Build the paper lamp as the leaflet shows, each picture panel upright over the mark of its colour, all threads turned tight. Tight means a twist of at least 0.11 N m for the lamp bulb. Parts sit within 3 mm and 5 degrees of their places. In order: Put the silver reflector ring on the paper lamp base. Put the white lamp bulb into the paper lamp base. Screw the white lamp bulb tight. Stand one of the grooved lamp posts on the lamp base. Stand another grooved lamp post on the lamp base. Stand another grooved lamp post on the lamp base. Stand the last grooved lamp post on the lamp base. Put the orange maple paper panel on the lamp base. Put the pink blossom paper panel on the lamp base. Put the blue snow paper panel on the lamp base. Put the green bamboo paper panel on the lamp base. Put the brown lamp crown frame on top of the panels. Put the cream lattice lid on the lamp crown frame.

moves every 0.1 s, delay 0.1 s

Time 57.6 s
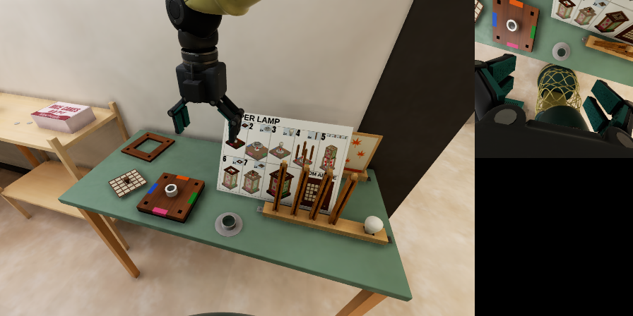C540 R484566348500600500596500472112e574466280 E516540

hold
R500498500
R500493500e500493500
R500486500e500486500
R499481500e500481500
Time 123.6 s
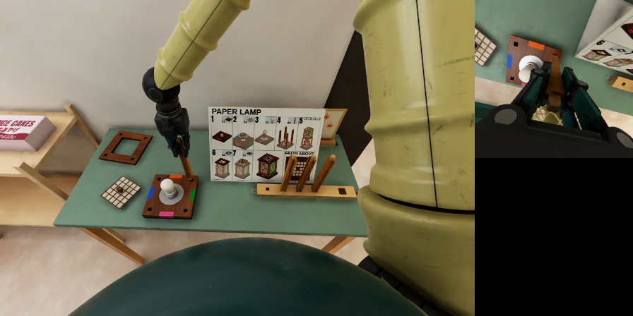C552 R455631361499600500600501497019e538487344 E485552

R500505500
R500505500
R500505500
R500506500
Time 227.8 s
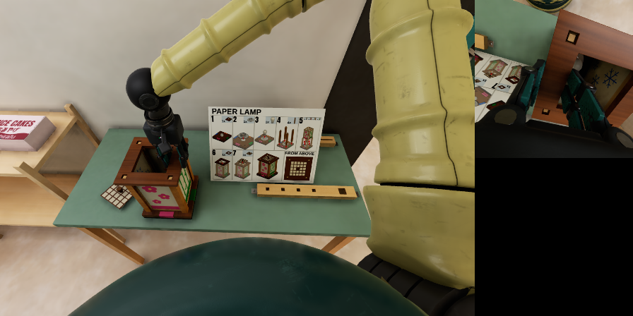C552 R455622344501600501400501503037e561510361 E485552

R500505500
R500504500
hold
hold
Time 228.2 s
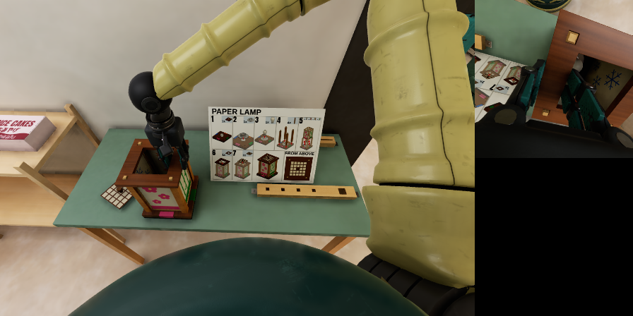C552 R455624345500600501400500503037e561510362 E485552

hold
R500499500
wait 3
R499500500500500500522
hold
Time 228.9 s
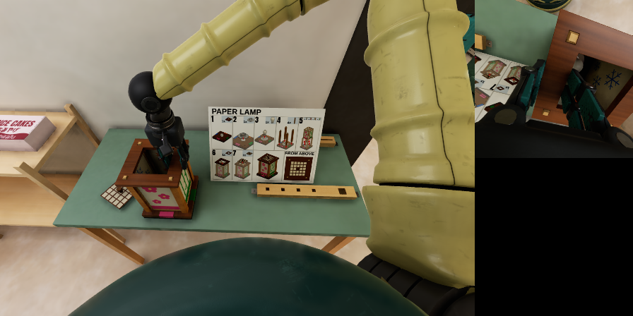C552 R456624345500600501400500503038e561510362 E485552

R500500499
hold
R500500500
hold
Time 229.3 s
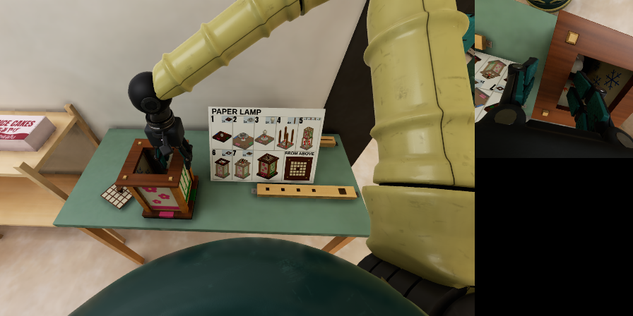C552 R455624345500600501400500503059e561510362 E485552

hold
hold
R497488500
R491477500
R473477502e482493497
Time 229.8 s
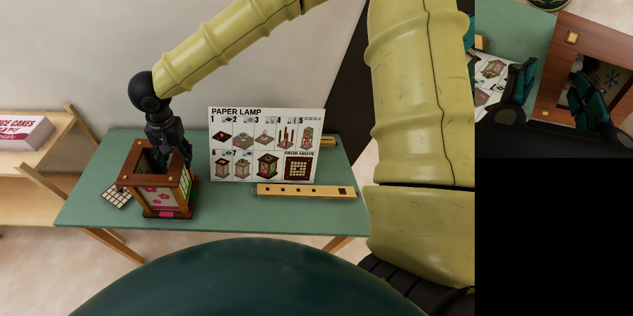C552 R455621345500600501400500503059e561508360 E485552

R455484504e463500501
R445492506e452504501
R443497506e450507500
R445499505e450510500
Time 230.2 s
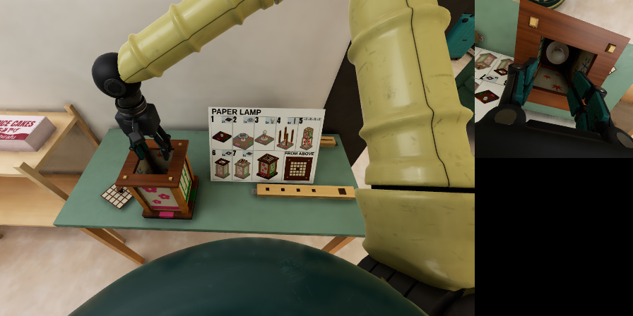C552 R435614346501600501400501503059e542509360 E485552

R445499506e451511499
R444501506e451513497
R444505506e451515495
R446512506e452519495
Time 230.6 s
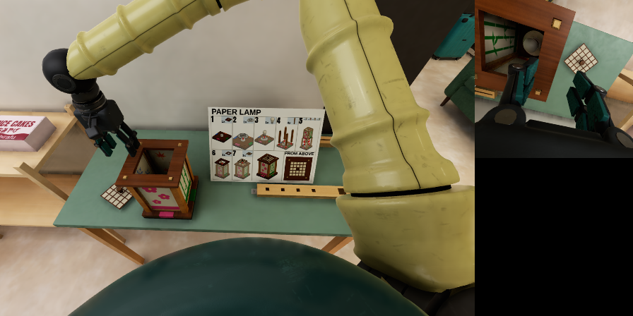C552 R411615349501600500400501503059e520515359 E485552

R450520505e453524495
R458532504e460528497
R467542504
R478550503
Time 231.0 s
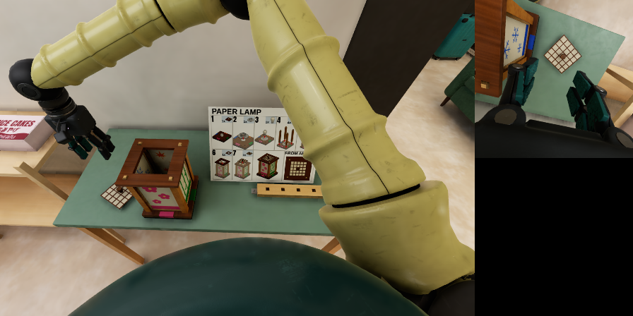C552 R391625351501600500400501503059e502527357 E485552

R489554502e481532503
R496557501e487533505
R500557500e490532505
R501556500500500501500
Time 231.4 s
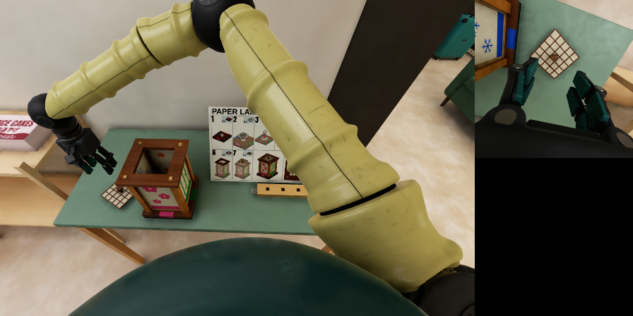C552 R386648351501600500400501503059e494541359 E485552

R501552500
R501542500
R501530500e495518501
R501514500
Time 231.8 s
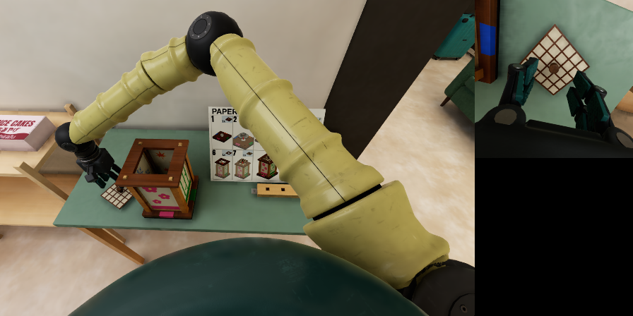C552 R386669351500600500400500503059e490552359 E485552

R501505500
hold
hold
R500500500500500500484
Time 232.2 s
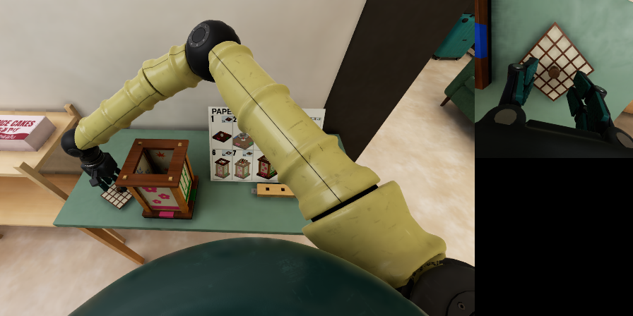C552 R386671351500600500400500503059e490552359 E485552

R501502499
R501504498
R500505498
R500505498
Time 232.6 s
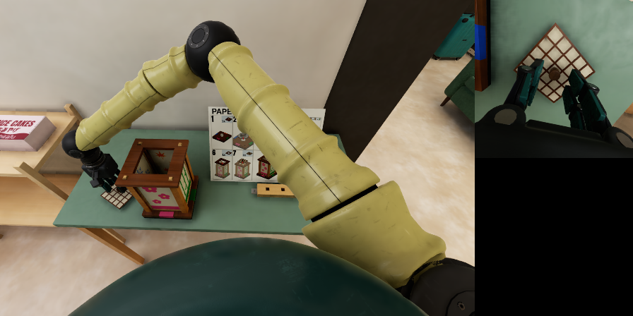C552 R386673351500600500400500503043e490553359 E485552

R500505498
R500505498
R500505499
R500505499
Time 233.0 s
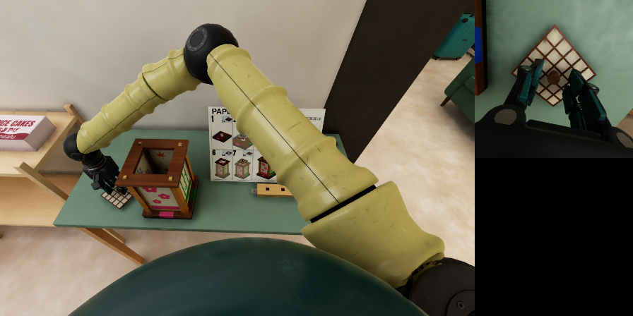C552 R386675350500600500400500503043e489554359 E485552

R500506499
R500506499
R500504500
R500502500
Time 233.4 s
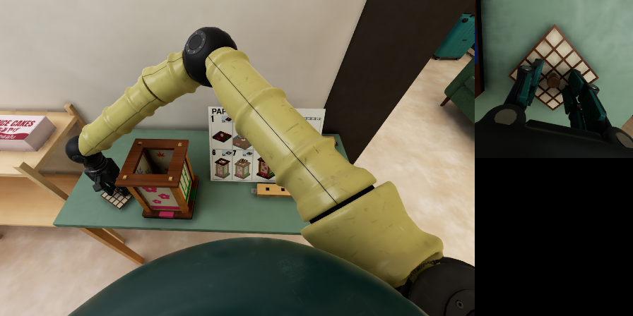C552 R386677350500600500400500503043e488556359 E485552

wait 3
R500500500500500500460
R500500500500500500460
R500500500500500500460
hold
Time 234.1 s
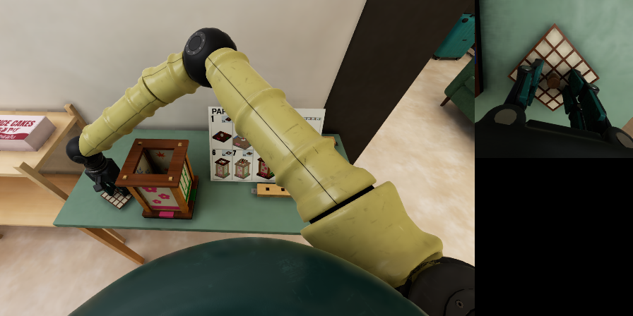C552 R386677350500600500400500503043e488556359 E485552

hold
R500499499500500500470
hold
R500500500
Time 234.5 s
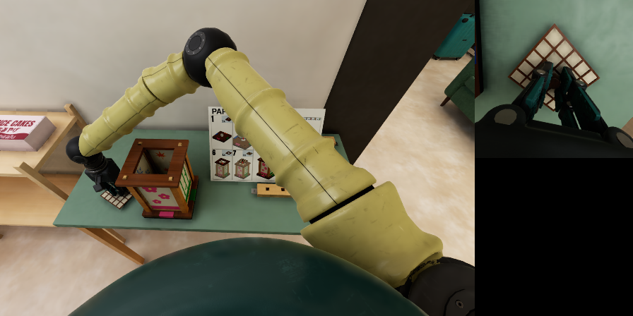C552 R386677350500600500400500503015e488556359 E485552

hold
hold
hold
R500487500e503494501
R500472500500498500500e508485502
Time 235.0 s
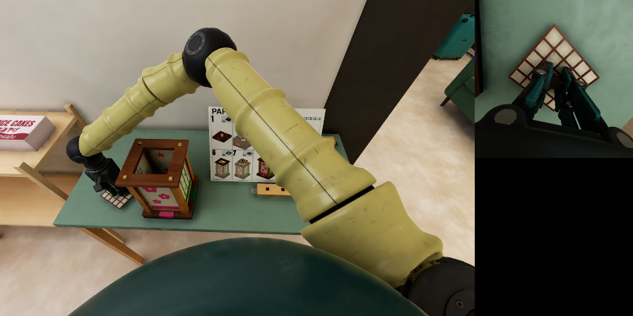C552 R386676350500600500400500503015e489555359 E485552

R501458500500496500500e510476501
R500451500500495500500e511472500
R500448500500494500500e511471499
R499447500500493499500e511472498
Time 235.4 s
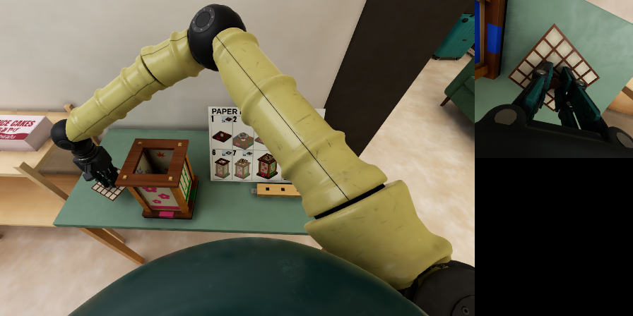C552 R386656350499600501400499496015e494543359 E485552

R500446500500493499500e512474498
R501447500500493500500e513474498
R504448499499492500500e516475499
R508448499499492499500e517475499
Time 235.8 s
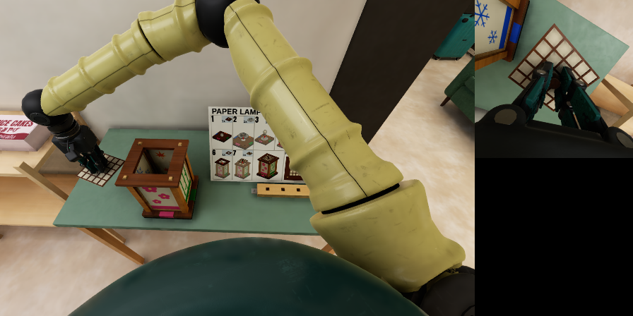C552 R387632350500600501401500484015e500531358 E485552

R517452499500492499500e523474500
R526457497500491499500e531474502
R536464496500491500500e538476504
R544472496499492500500e544480506
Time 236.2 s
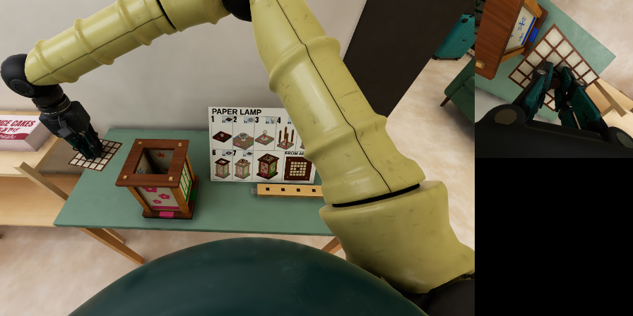C552 R398614349500600501404500472015e513520359 E485552

R549482496499492499500e547485507
R551490495499493499500e547489507
R552496494500493499500e548491506
R552499494500493499500e548494505
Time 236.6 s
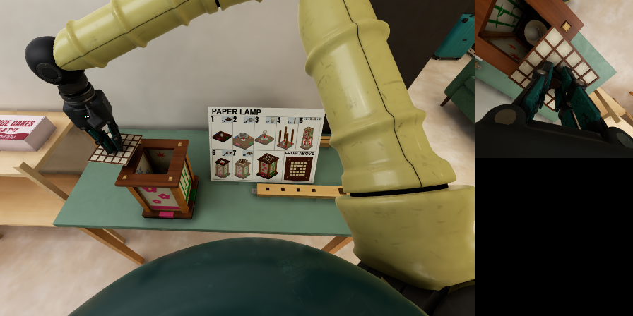C552 R420608347499600501408500461015e534514362 E485552

R550504494499494499500e545498505
R545509496499495499500e539501504
R529515498e523504504
R513518498500499499500e507507504
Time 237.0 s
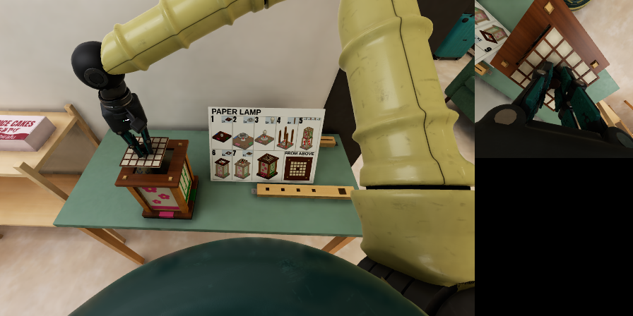C552 R437611345500600501411500454015e550514364 E485552

R503512499
hold
hold
hold
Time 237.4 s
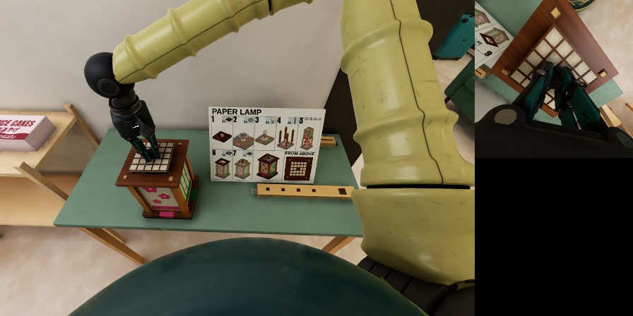C552 R439614345500600501411501454015e550515364 E485552

hold
R499501500
hold
hold
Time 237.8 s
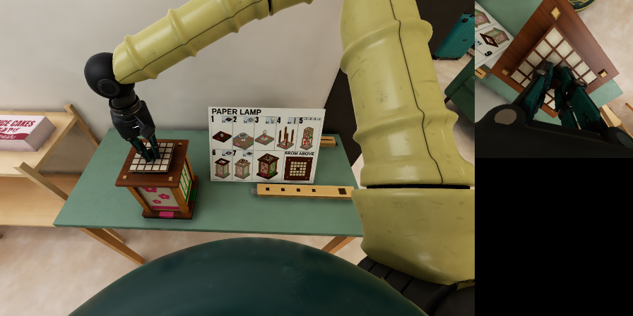C552 R438615345500600501411501454015e550515364 E485552

R500500500
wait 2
R500501500
R500503499
R500505499
R499506499
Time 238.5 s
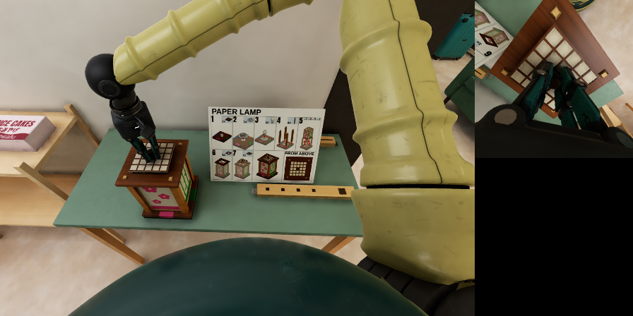C552 R439616345500600501411501454015e550515364 E485552

R499505500
R500505500
R500505499
R500505499
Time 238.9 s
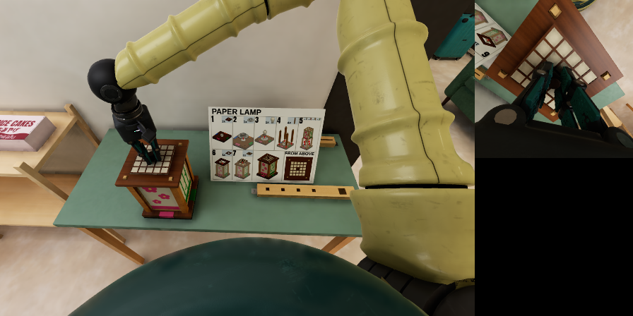C552 R439618345500600501411501454015e549516365 E485552

hold
R500500500
hold
hold
hold
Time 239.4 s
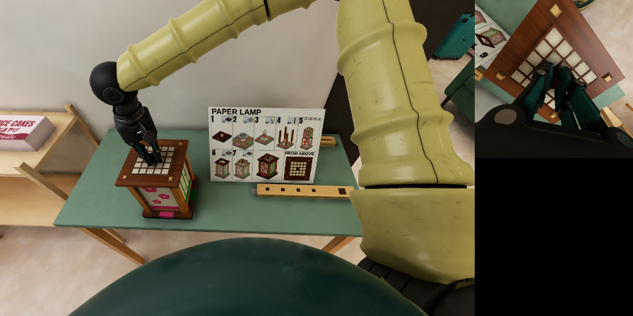C552 R438619345500600501411500454015e549516365 E485552

hold
hold
R500500500500500500529
hold
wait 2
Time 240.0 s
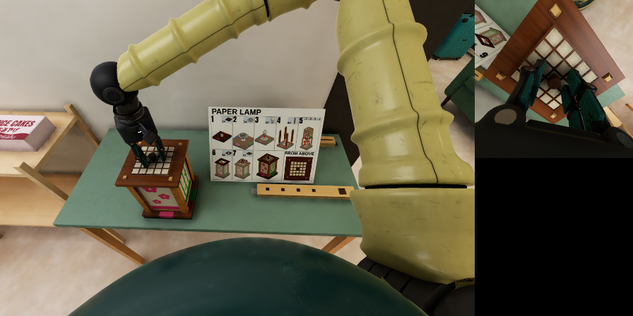C552 R439619345500600501411500454044e549517365 E485552

hold
hold
R499487500
R500472499
R506460495500501500500e514482491
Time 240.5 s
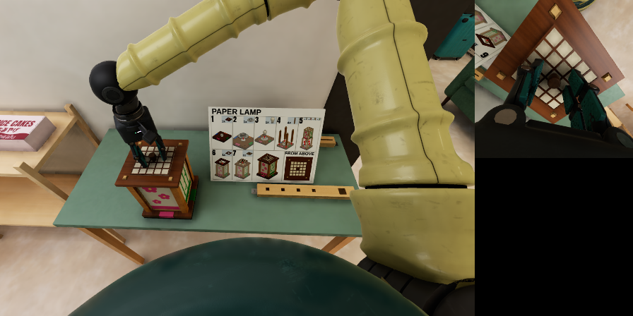C552 R438615345500600501411500454044e550513363 E485552

R513456489e520480489
R520458483e525479487
R526465478e528481487
R524475479
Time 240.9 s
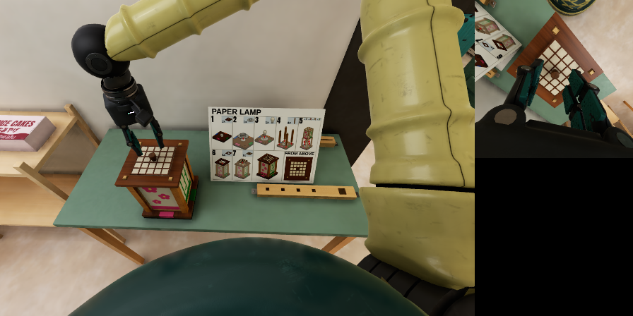C552 R445597339500600501411500455044e561504358 E485552

R519485483
R510493491
hold
hold
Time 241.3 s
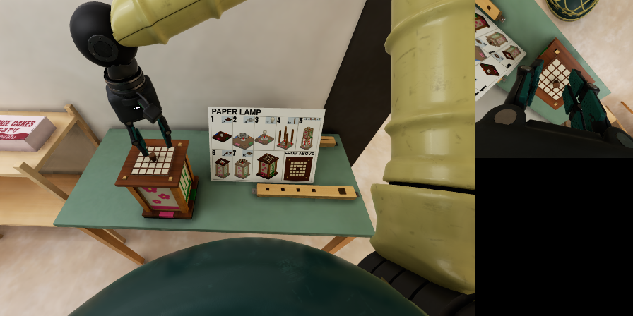C552 R452591334500600501411500455044e566501356 E485552

hold
hold
hold
hold
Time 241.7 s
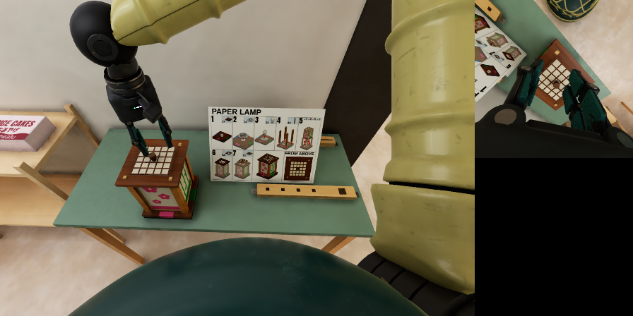C552 R452591334500600501411500455044e566502356 E485552

R500500500
hold
hold
hold
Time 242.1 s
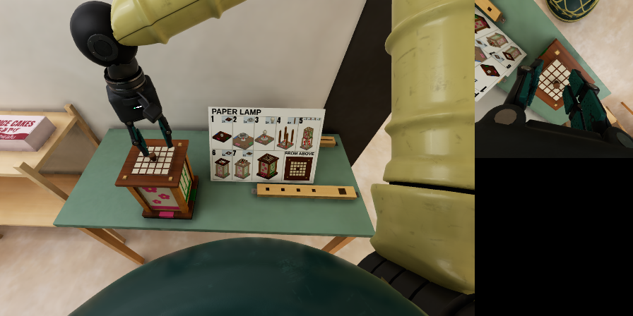C552 R452591334500600501411500455044e566502356 E485552

hold
hold
hold
hold
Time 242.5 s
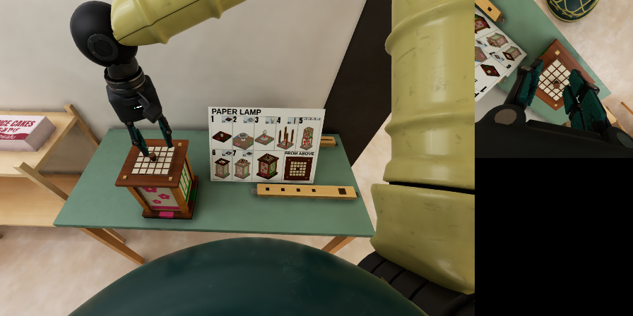C552 R452591334500600501411500455044e566502356 E485552

done
